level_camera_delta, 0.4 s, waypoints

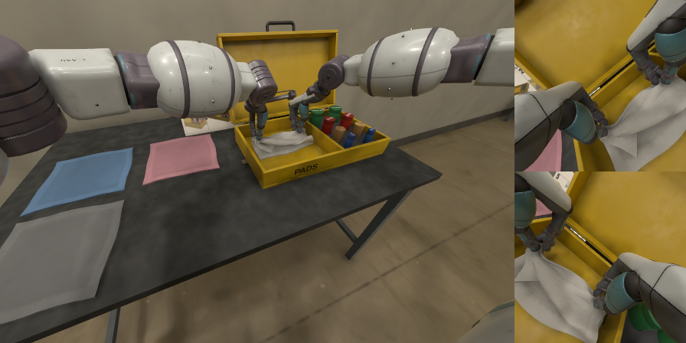R 174 369 690, 3 100 -6, -53 7 85, 0, tips 21 47 154, 31 66 155, 5 65 155. L 3 361 622, 1 100 0, 20 0 -98, 0, tips 22 -47 154, 31 -66 156, 6 -66 151. Base. Head -22 42. Camera 433, 0 67 74, 100 0 0

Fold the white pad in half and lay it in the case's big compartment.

R507463483499502500501t506538482i498475488m502488494 L509466477500500501500t503464484i497528487m500503499 B500500500 E500500
